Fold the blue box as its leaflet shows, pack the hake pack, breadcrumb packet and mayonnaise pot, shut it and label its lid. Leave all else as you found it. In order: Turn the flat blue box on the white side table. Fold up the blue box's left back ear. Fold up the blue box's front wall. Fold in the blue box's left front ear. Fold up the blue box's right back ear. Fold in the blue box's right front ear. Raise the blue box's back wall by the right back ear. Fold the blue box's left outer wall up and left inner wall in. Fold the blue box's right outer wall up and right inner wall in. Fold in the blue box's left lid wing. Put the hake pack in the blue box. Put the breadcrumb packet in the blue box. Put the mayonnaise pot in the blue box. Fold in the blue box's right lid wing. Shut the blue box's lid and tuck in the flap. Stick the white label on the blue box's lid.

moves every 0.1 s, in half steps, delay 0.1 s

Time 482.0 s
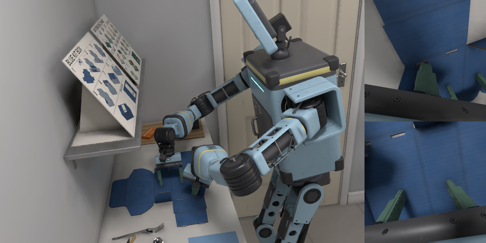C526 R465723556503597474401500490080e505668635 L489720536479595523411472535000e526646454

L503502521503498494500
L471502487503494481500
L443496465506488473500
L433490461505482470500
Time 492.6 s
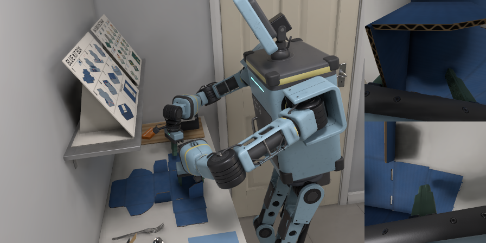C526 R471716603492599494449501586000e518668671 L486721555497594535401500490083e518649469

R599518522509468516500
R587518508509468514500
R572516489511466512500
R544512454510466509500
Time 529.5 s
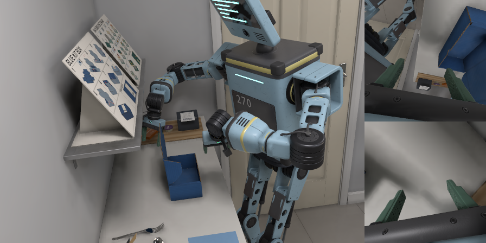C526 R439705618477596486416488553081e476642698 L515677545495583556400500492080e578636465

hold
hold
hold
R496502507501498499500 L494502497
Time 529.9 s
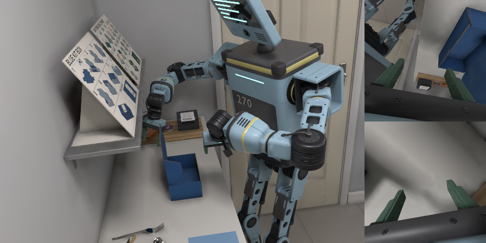C526 R439704618477596486416488553081e477642698 L516678545495583556400500492080e578636465

R478506539508490497500 L470518473
R457508575514482494500 L442534448500498500500
R446508594518478492500 L429542439
R443506597519478490500 L425540440
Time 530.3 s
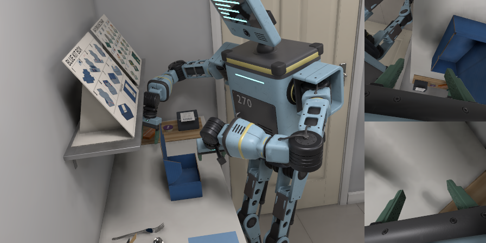C526 R432706631483598492410487542081e479639702 L505683536495583556400500492080e575640467

R444504595521478489500 L422540443500498500500
R446502594519478490500 L418540448
R447504595518478492500 L415540451499498501500
R447506598518476495500 L421536456
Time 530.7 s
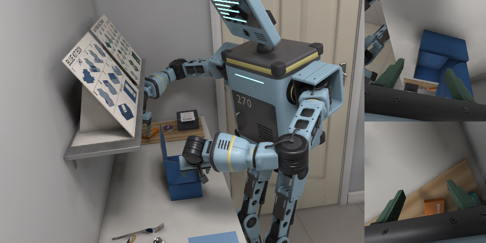C526 R420707652490599504404490524081e480638703 L488692524495582556400500491080e565644473

R449506599517476496500 L452522473
R452506599515478498500 L484508491
R454506599515478498500
R453506597518478495500
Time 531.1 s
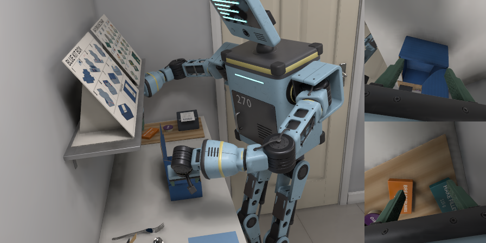C526 R409708674492599514401491506081e480638703 L481695521494583556400499491080e560645477

R447504595519478490500e474506469
R448502585519480485500
R467500551512486489500
R489500515 L500500500
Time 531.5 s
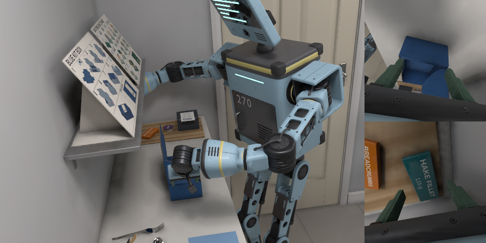C526 R399709691498597525400500491081e474640695 L481695520494583556400499490080e561645477

hold
hold
hold
hold
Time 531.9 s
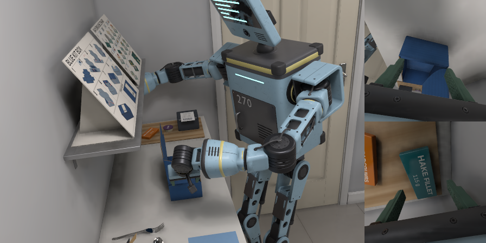C526 R399709691498597525400500491081e474640695 L481695521494583556400499490080e561645477

R505524507
R509544514500502500500
R509548511
R503540503
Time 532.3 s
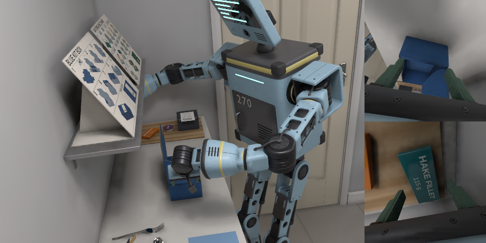C526 R400716693498597525400500492081e475643695 L481695521494583556400499490080e561645477

R499528499
R500518500500500500471
R500512500
R500508500
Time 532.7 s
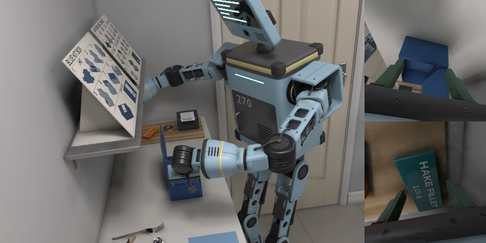C526 R400721693498597525400500492064e474645694 L481695521494583556400499490080e561645477

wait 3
R500502500500500500494
hold
hold
R500494500 L526480491
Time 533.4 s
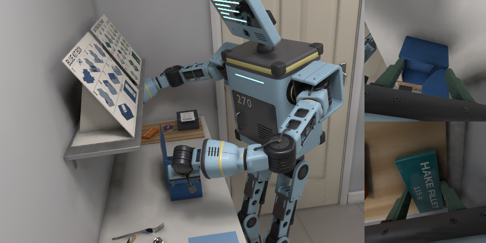C526 R400721693498597525400500492057e474645693 L481695521494583556400499490080e561645477

R500482500 L556462483e553474459
R500464500 L570452476
R504456493 L571454478
R523468462 L568454481
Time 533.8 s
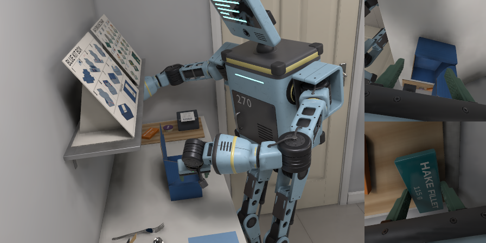C526 R400716693498597525400500491057e475643695 L493687517494583556400499490080e570641470

R543482425501498501500 L561458482
R553488408501496501500 L538474488
R556488405
R553488405499498499500e497494500 L501500499
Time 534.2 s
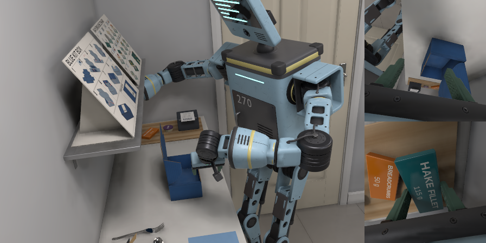C526 R411711674496596526401499490057e478640700 L504680514494583556400499490080e581637464

R553490405e493496493 L500500500
R554488406499498499500
R554486404500496500500
R553488405500496500500
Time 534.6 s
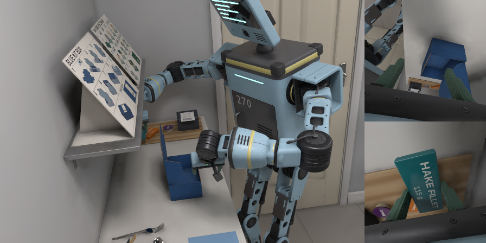C526 R421709657495597525401498488057e476640698 L503680514494583556400499490080e581637464

R553490405
R552488407500498500500
R553488405500496500500
R553488405e476512449 L500500500
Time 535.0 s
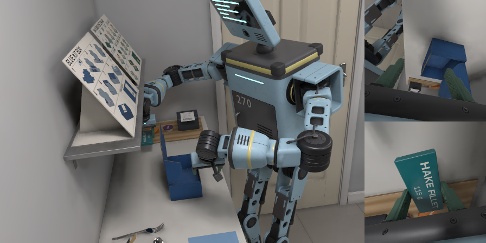C526 R434706633494597525401498485057e471645689 L503680514494583556400499490080e581637464

R549490412500498500500
R531494447
R512500484
hold
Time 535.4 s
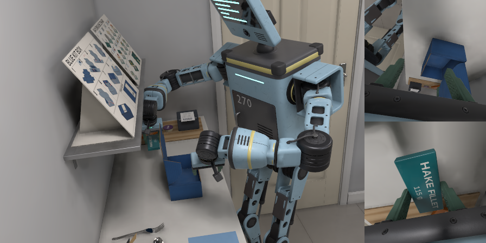C526 R442705621494596526401498484057e468646681 L503680514494583556400499490080e581637464

R499498501
hold
hold
hold
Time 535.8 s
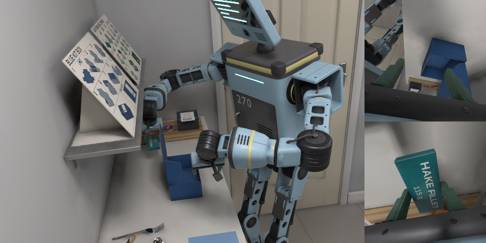C526 R441705621494597525401498484057e468646681 L503680514494583556400499490080e581637464

L500498497
hold
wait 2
B499503496
B495510486
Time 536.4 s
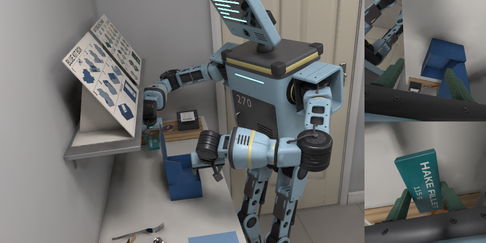C526 R441705621494597525401498484057e469646681 L503680513494583556400499490080e581637464

R501498499 B490518473
B487523464
B486524463
B489519470
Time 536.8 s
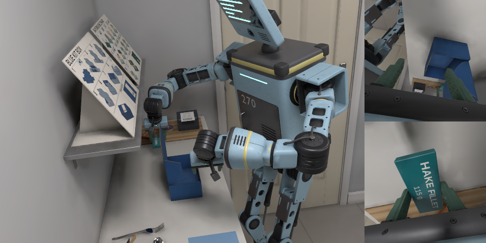C526 R452704628496597526400498493057e486646686 L505680515499583556400499499080e578637459

B494510483
L495502503
hold
hold
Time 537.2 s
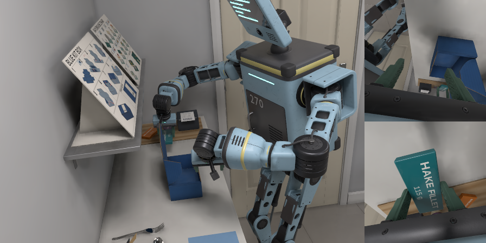C526 R458705631497597526400498497057e492646688 L505680517501583556400499503080e576637457

hold
hold
hold
hold
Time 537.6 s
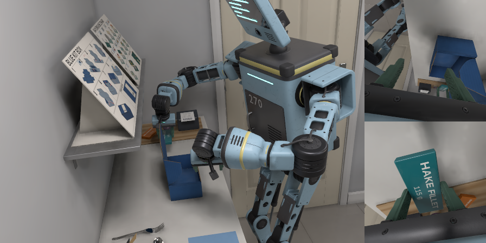C526 R457704631497597526400498497057e491646688 L505680517501583556400499503080e576637457

R527488470496498504500
R555474439493498507500
R564466426493498507500
R557466422493496505500
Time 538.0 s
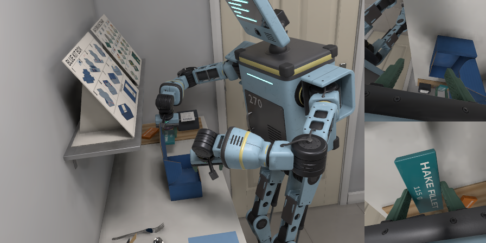C526 R465701623493597523400494496057e490647684 L505680517501583556400499503080e576637457

R548472417496496502500e470486444
R541480413497498500500e461466430
R533490406e461462417
R529502405501498499500e468480407
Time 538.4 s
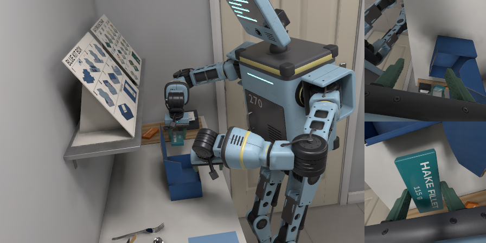C526 R475696605491598519400492494057e482642669 L505680517501583556400499503080e576637457

R523504402501496499500e475480399
R520510403504496496500e484488395
R516508404507496495500e492486389
R515506411508498494500e498480394
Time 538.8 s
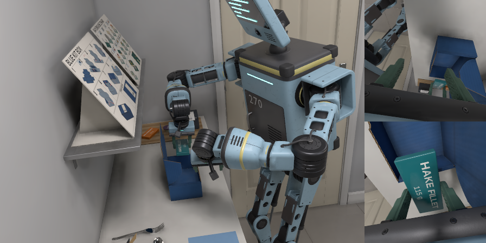C526 R479697586492597522401494492057e479640652 L505680517501583556400499503080e576637457

R510504444e501488433
R505500480501500499500
hold
hold
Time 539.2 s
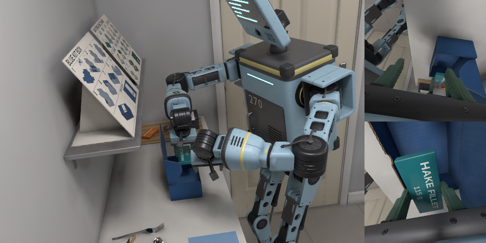C526 R482698573495596526400497491057e479638637 L505680517501583556400499503080e576637457

hold
R500500500
R499500501
hold
